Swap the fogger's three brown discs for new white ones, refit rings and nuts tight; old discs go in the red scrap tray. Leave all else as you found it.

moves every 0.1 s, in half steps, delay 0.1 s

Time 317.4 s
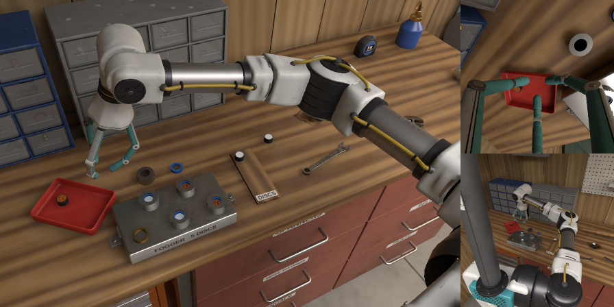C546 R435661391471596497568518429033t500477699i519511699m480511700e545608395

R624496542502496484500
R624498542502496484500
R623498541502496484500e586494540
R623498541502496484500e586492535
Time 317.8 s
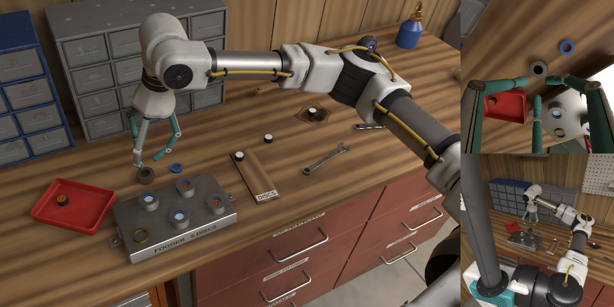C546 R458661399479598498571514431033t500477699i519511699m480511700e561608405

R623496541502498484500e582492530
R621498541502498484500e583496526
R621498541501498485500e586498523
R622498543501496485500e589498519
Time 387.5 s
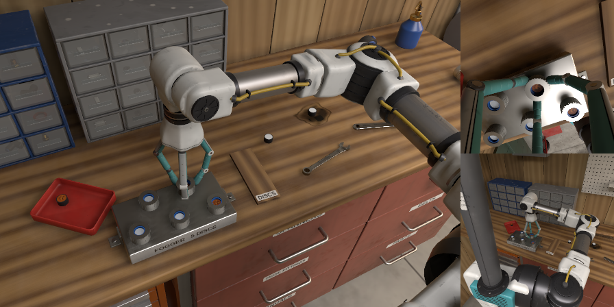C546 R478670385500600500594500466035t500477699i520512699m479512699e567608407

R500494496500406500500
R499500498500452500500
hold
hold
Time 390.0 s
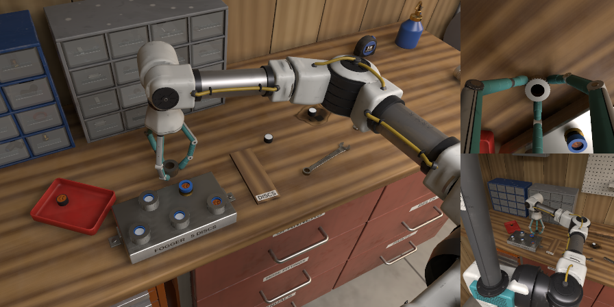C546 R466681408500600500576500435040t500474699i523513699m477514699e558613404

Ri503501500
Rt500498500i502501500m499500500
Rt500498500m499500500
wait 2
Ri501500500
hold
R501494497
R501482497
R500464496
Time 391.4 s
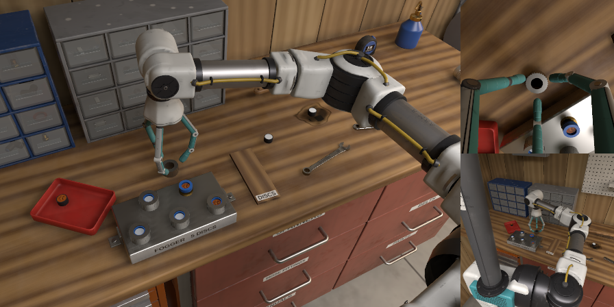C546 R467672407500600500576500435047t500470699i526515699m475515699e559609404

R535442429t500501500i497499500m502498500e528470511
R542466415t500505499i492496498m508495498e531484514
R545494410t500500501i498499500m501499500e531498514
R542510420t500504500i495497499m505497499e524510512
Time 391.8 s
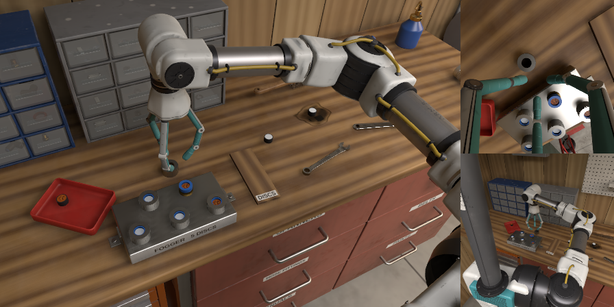C546 R472662396500600501576501435035t500475699i520512699m480511699e563603405

R529524442t500498501i504502501m496503501e516518509
R517536466e511524506
R505534485
R502526493
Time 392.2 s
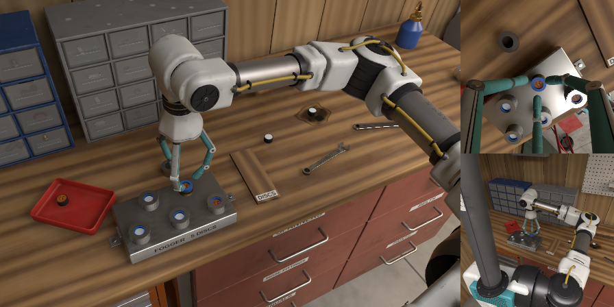C546 R478665386500600501576501435036t500475699i521512699m479512699e566606407

R500512496
hold
hold
Rt500503500i498499501m501499501
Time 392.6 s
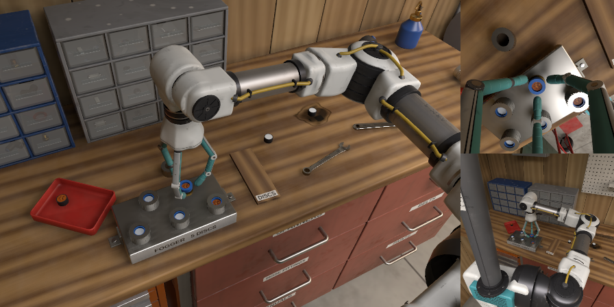C546 R478669385500600500576500435039t500474700i522513699m478513699e567607407

Rt500505500i496498501m503498501
Rt500505500i496497500m504498500
Rt500505500i495497500m505497500
Rt500505500i495497500m505497500
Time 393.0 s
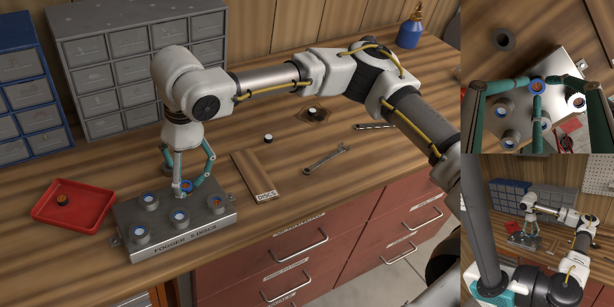C546 R478669385500600500576500435031t500479700i518511700m480511700e567607407

Rt500501500i499499500m505497500
Rt500504499i494497498m505497498
Rt500508497i489494495m510494496
Rt500509497i488494496m510494496
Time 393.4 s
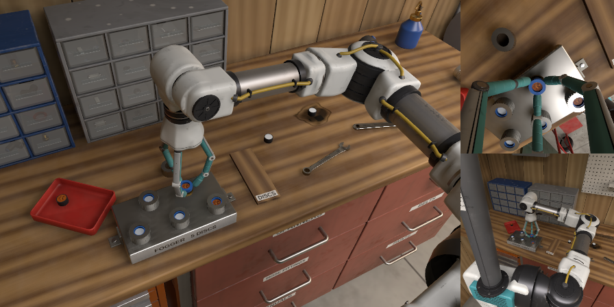C546 R478669385500600500576500435026t500481700i517509700m483510700e567607407

R499494496i489494496
R499488496
R499480496
R499476498
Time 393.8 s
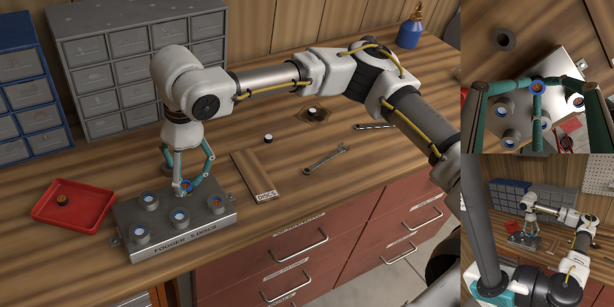C546 R478668385500600500576500435025t500482699i516509699m483510700e566607407

R499480498
hold
hold
hold
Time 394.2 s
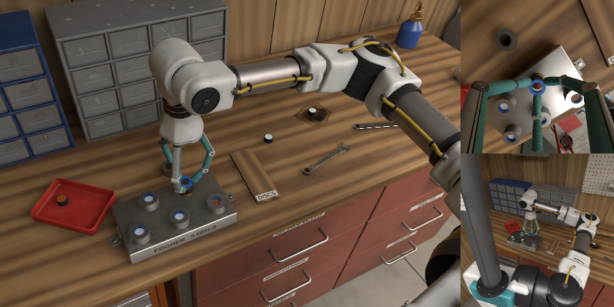C546 R478665385500600500576500435025t500482699i516509699m483510700e566606407

R503486514
R507474534
R512472570
R517482599
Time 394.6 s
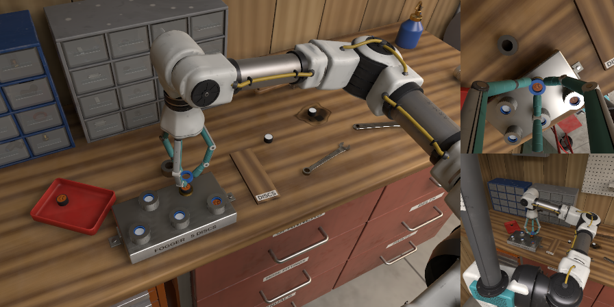C546 R479663389500600500576500435025t500482699i516509699m483510700e567605407

R520500614
R519520611
R516550592e521526509
R511576568e520536507
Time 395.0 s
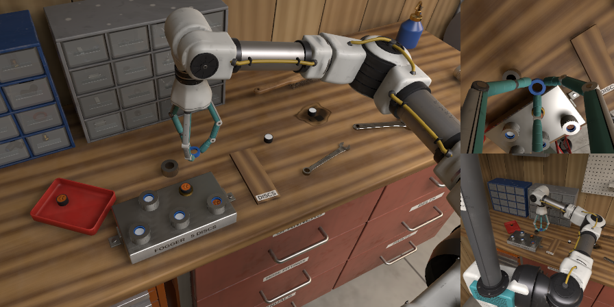C546 R482664408500600500576500435025t500482699i516509699m483510700e572605409

R507584540
R505574518
R501550504
R499530498t500506498i492495497m508495497
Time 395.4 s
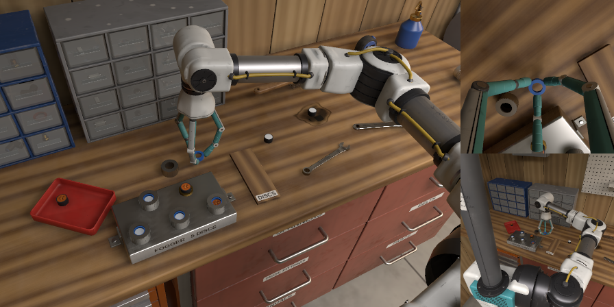C546 R483678416500600500576500435025t500482699i516509699m483510700e575612410

Rt500502499i497498499m503498499
Rt500499500i501500500m499500500
Rt500499500i501501500m499501500
Rt500498500i501501500m498501500
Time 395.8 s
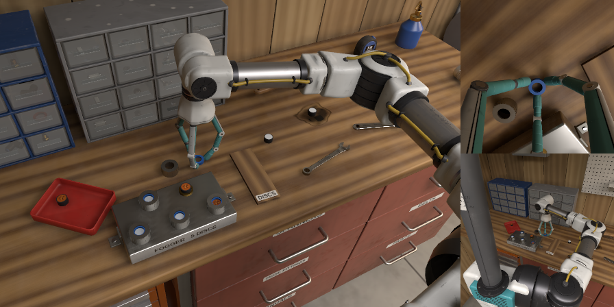C546 R483680416500600500576500435028t500480699i517510700m482510700e575614411

Rt500498500i502501500m498501500
Rt500495500i505503500m495503500
Rm495503500
Rt500497500m495502500
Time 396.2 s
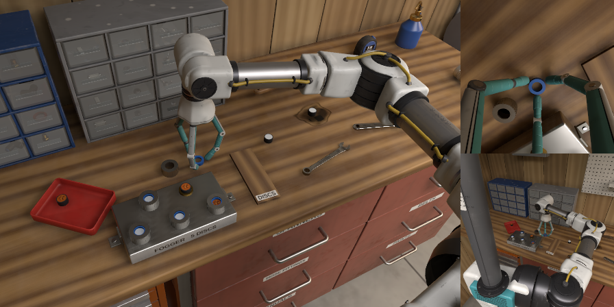C546 R483681416500600500576500435036t500476699i521512700m479513700e575614411

hold
Rm500499500
hold
Rm502500500
Rm501500500
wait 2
R500480496
R500458494t500502500i497498500m502499500
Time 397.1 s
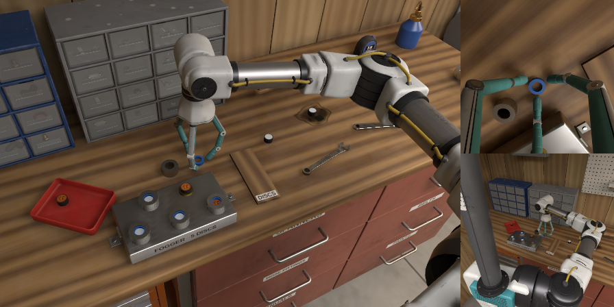C546 R483681416500600500576500435040t500474699i522513700m477513700e575614410

R497426482i496498499m504498499
R493408466t500507498i491495497m509495497
R489410444500500500500t500501500i499499500m501499500e484454493
R488430423t500504499i495497499m504498499e482462492
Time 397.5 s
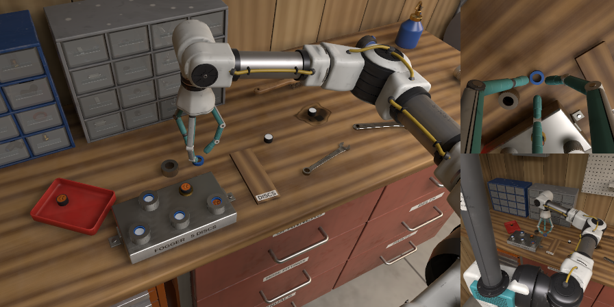C546 R483670414500600500576500435029t500478699i517510698m482511698e574609410

R484458403t500498502i504502502m497502502e479476491
R482482391t500498501e472490489
R482504391
R484518403i501501500
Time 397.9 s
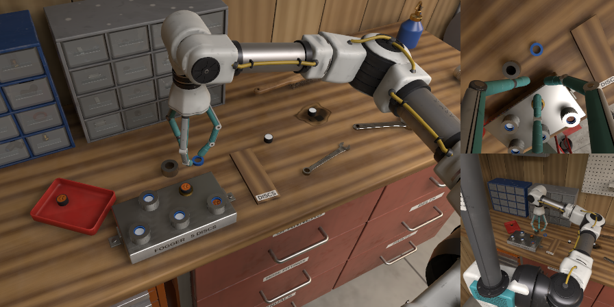C546 R480662399500600500576500435031t500478700i519511700m481511699e571604409

R489534432
R494542462
R498538484
R500526494
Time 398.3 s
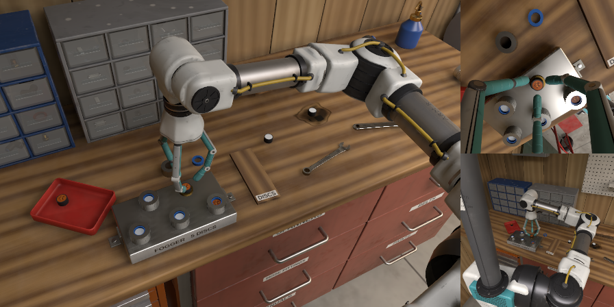C546 R478667386500600500576500435033t500477700i519511700m481511700e567606407

R500514496
hold
R499500498
Rt500503500i497498500m503498500
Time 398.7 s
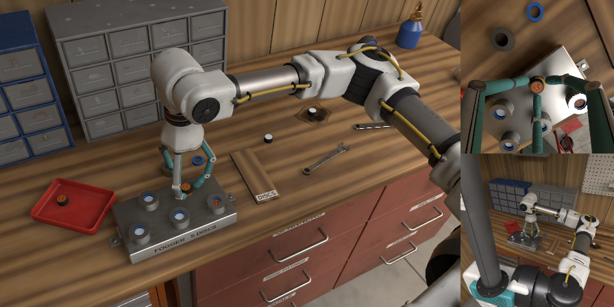C546 R478670385500600500576500435033t500477700i519511700m481511700e567609407

Rt500505500i495497500m505497500
Rt500505500
Rt500505500i495497500m505497500
Rt500505500i495497500m505497500
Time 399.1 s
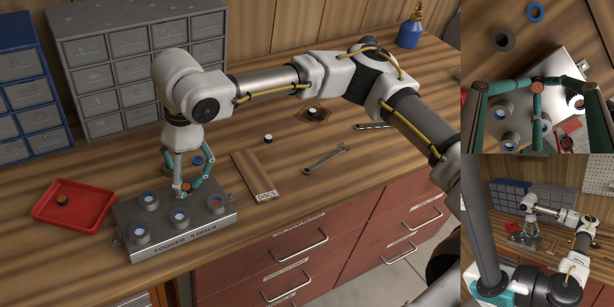C546 R478670385500600500576500435023t500482700i515509700m485509700e567609407

Rt500502499i498499499m502498499
Rt500505498i493496497m508495497
Rt500508497i489493495m512493495
hold
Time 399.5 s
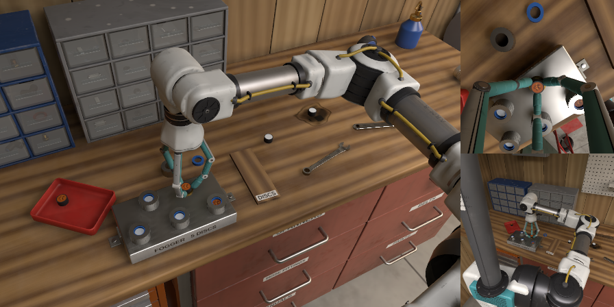C546 R478670385500600500576500435021t500483699i514509700m486508700e567609407

R499494496
R499488496
R499480498
R499474498
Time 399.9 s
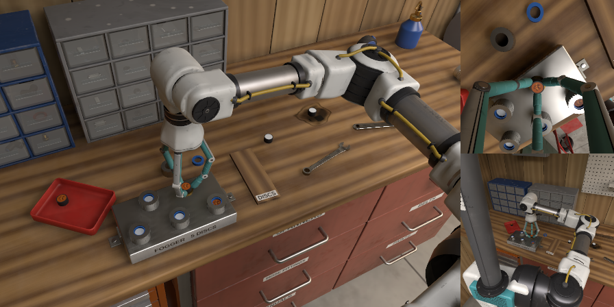C546 R478670385500600500576500435020t500484699i514508699m486508699e567608407

R501480497
R500488496
hold
hold
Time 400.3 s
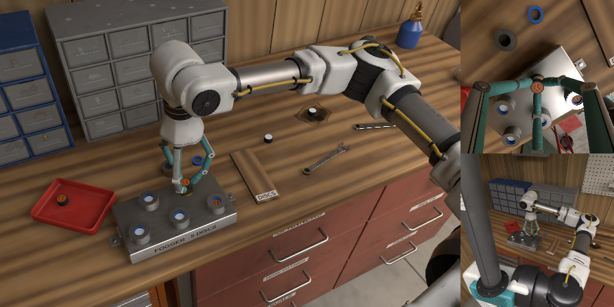C546 R478667385500600500576500435019t500484699i514508699m486508699e566607407

hold
R485484495501522502500
R469470491500546504500
R434466485501572508500e450478476
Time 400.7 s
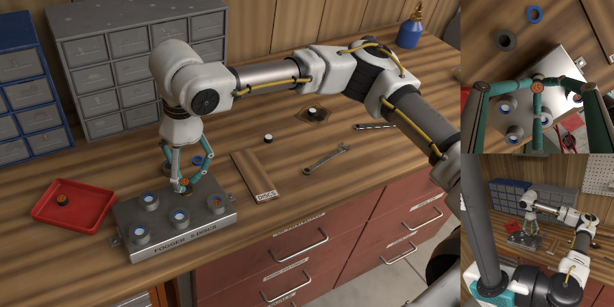C546 R477665385499600500571500430019t500484699i514508699m486508699e566607407

R404472479501586508500e430476463
R380484473500598511500e410484449
R371492471499604513500e407490442
R369496471497608514500e408496435
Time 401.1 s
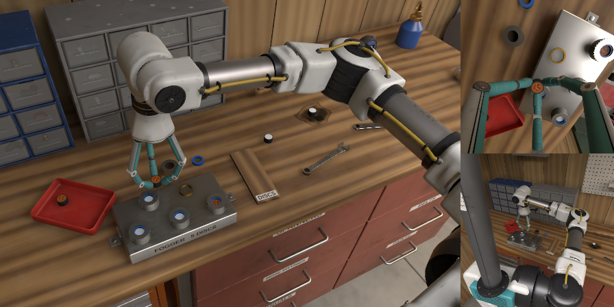C546 R460661382495600501527503404019t500484699i514508699m486508699e555603401

R371498472495610515500e405498427
R375504475493606516500e410504423
R384508476493600516500e420508421
R410516479493586516500e440514439
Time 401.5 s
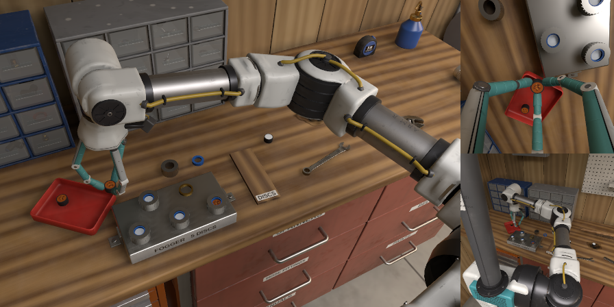C546 R437662378489599503463499407019t500484699i514508699m486508699e538602388

R438520483494572513500e460516458
R469516491495546508500
hold
R497500499
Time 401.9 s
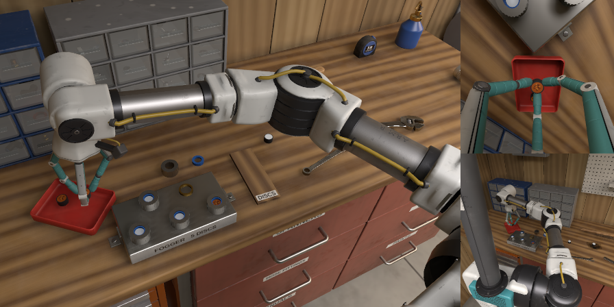C546 R426665375484599505430493429019t500484699i514508699m486508699e529604379

hold
R502498499501500502500
hold
hold
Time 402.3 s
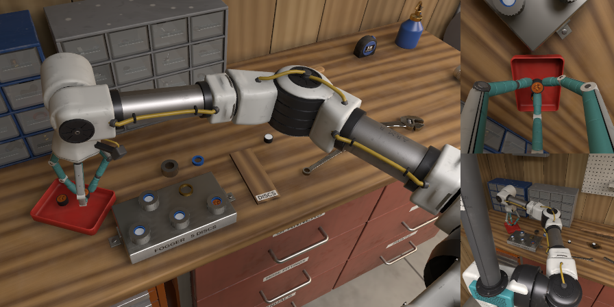C546 R426665375483598505429492430019t500484699i514508699m486508699e530604379

hold
hold
Ri490495497m510493496
hold
R502498495
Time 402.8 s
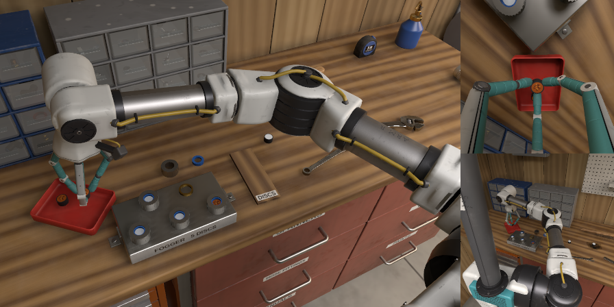C546 R426665376483598505429492430019t500484699i514508699m486508699e530604380

hold
hold
hold
R502520499
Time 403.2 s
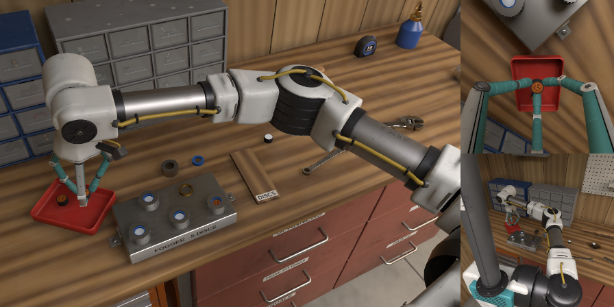C546 R426665375483598505429492430020t500484699i514508699m486508699e530604380

R500542500
R502560499
R501560497
R501546497
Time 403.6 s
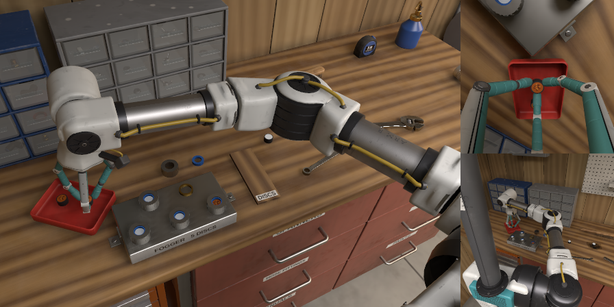C546 R426672376483598505429492430020t500484699i514508699m486508699e530608381

R500528496t500506498i493495497m508495497
R499512498t500502499i497498499m503498499
Rt500499500i501500500m499500500
R501500497t500499500i501501500m499501500
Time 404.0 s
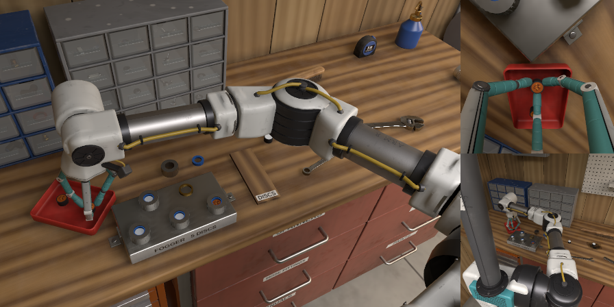C546 R426678375483598505429492430021t500483699i514508699m485508700e530612381

Rt500498500i502501500m498501500
Rt500498500i502501500m498501500
Rt500496500i504502500m496502500
hold
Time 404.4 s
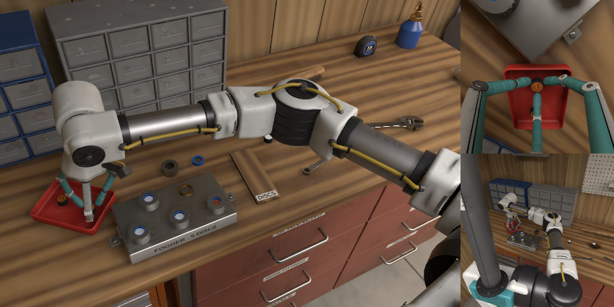C546 R426678375483598505429492430026t500480699i517510700m483510700e530612381

hold
Rt500499500
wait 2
R499480498
R502460499
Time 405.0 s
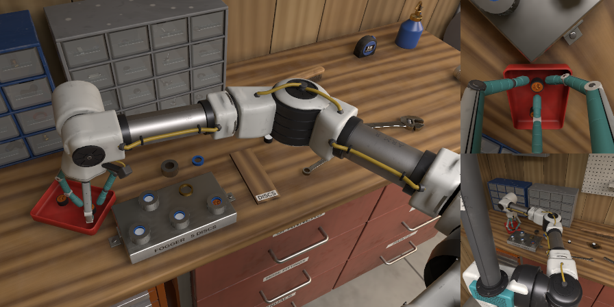C546 R426678375483598505429492430033t500477699i519511700m480511700e530612381

R510434503501494497500e501462497
R523424508503486497500e509454507
R548426524503478497500
R574442542502472495500
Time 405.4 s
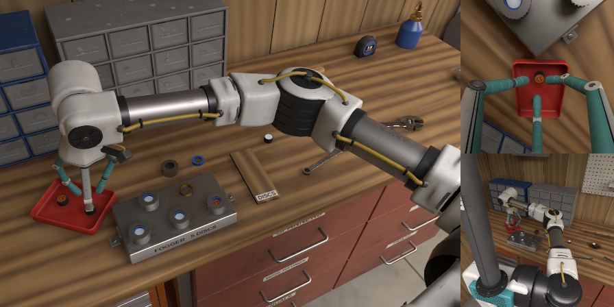C546 R428667377484599505433493426033t500477699i519511700m480511700e531606381

R600464558504466494500
R613482566503462492500
R618494568503460492500e598500576
R618498568503458492500e604500569
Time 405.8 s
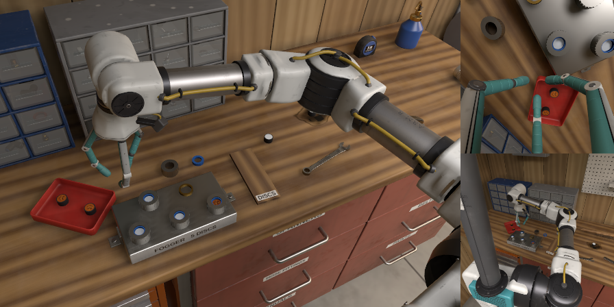C546 R446661387486599505449497414033t500477699i519511700m480511700e544603393

R618498568503454492500
R620496565503452492500
R618496566503452490500
R618498566503452490500
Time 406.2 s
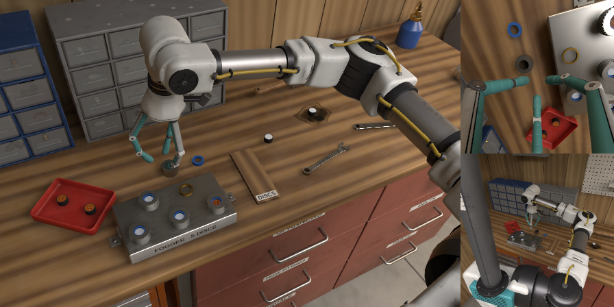C546 R467661399489599503475500403033t500477699i519511700m480511700e563604405

R616500567503450490500e603504533
R618500568503450492500e603502529
R617498569502450493500e603502522
R618496568501452491500e601504517
